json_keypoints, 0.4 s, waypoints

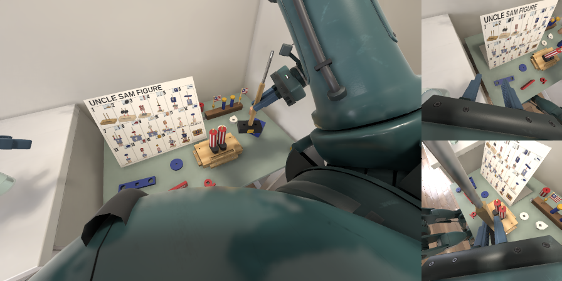R 349 -343 291, 33 63 -71, 89 -46 1, 11. L 466 253 333, 43 -37 -82, -65 -76 0, 45. Base. Head -29 52. Camera 96 -36 574, 54 -30 -78, -48 -88 0
{"right": {"points": [309.4, -418.4, 375.7, 334.8, -335.8, 291.0, 362.7, -350.2, 291.2]}, "left": {"points": [414.0, 297.0, 431.7, 445.1, 228.5, 332.8, 486.8, 277.8, 332.9]}, "base": [0.0, 0.0, 0.000], "head": [-0.500, 0.901]}

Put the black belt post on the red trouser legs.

{"right": {"points": [385.8, -376.7, 372.5, 385.0, -291.0, 287.8, 404.9, -293.0, 288.0]}, "left": {"points": [414.6, 297.7, 430.5, 445.1, 228.9, 331.6, 487.1, 277.9, 331.5]}, "base": [-0.1, -0.1, 0.000]}
